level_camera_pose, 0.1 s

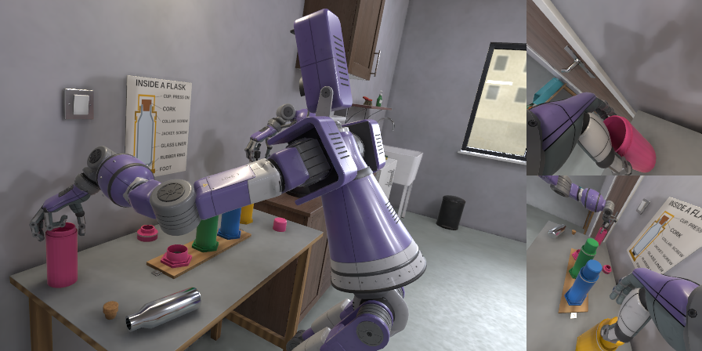R 17 275 1357, 0 100 0, -89 0 -45, 47, tips 15 16 124, 24 78 125, 6 78 125, -10 41 66. L -481 429 824, 0 100 0, 88 0 48, 77, tips 15 0 125, 24 -92 125, 6 -91 126, -10 -40 66. Base. Camera 571, 3 24 97, 99 -13 0
R504569589500600500411500455047t500500500i500500500m500500500r500500500 L380607456500600500588500548077t500500500i500500500m500500500r500500500 B500500500

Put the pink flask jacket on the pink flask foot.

Rm500499500r500500499 L380608456500600500588500548070t500497500i500505500m500505500
